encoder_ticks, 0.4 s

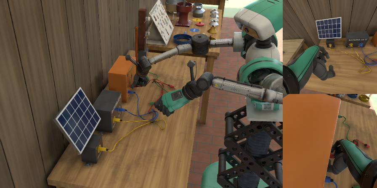R joints 92 2 -98 42 -117 87 -28, 682 -82 861, 40 17 -90, -13 -96 -24, 16, tips 17 25 107, 17 69 108, 6 44 73, -10 40 66, -21 39 61. L joints 63 120 -46 126 103 -48 50, 418 396 1076, 17 -39 -91, -90 -43 1, 15, tips 17 -26 107, 17 -68 107, 6 -43 74, -10 -40 66, -21 -39 60. Torso joints 230. Base. Camera 279 1440 1807, 19 -82 -53, -97 -23 0
3096,2066,930,2528,713,3043,1728,16,17,25,107,17,69,108,6,44,73,-10,40,66,-21,39,61,2766,3411,1524,3482,3220,1507,2613,15,17,-26,107,17,-68,107,6,-43,74,-10,-40,66,-21,-39,60,230,0,0,2048

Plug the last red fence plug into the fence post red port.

3134,2182,940,2769,727,3122,1822,15,17,25,107,17,68,107,6,43,75,-10,40,66,-21,39,60,2766,3410,1524,3482,3221,1507,2612,15,17,-26,107,17,-68,107,6,-43,75,-10,-41,66,-22,-39,60,230,0,0,2048
